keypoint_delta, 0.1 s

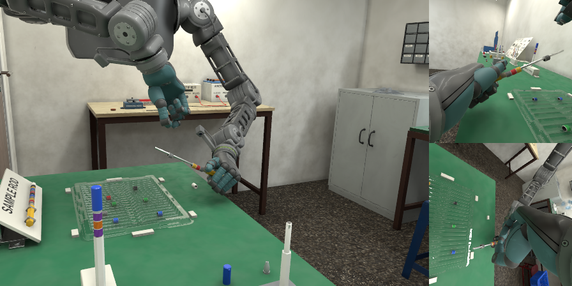R -81 153 747, 31 91 -26, 21 20 96, 12, tips 17 28 106, 17 66 107, 6 44 74, -10 40 66. L -16 304 752, -51 64 -57, -51 31 81, 0, tips 64 -96 80, 23 -47 56, 5 -45 53, -12 -43 47. Base. Camera 328, 1 23 97, 100 -3 0

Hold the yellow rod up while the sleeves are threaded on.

R500500500500499495502501504t500500500i500500500m500499500r500500500 L522500497495495498496496499t500500500i500497499m500497499r500497499
